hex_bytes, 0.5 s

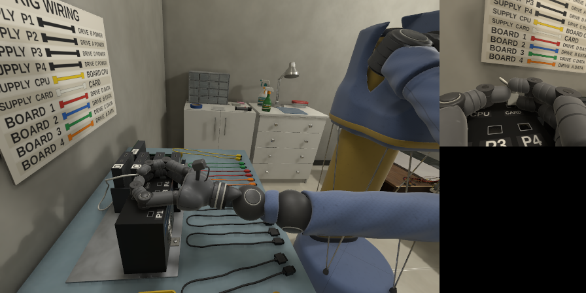R -172 263 388, -98 -10 15, 15 -7 99, 1, tips 0 -14 157, 15 3 159, -15 16 160. Base. Camera 1231, 3 41 91, 100 -7 0

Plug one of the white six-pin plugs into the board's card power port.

85F805817800800800E398006EE86C80095A8508008F4843800800800
